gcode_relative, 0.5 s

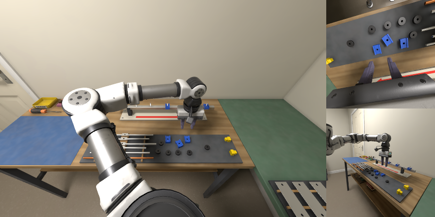R 634 -119 907, 0 -1 -100, 1 100 -1, 38. Base. Head 0 42. Camera 253 0 1367, 74 0 -67, 0 -100 0

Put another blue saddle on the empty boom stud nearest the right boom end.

G91 G1 X-12.7 Y-6.3 Z-37.3 A0.2 B0.1 C0.0 S38.0
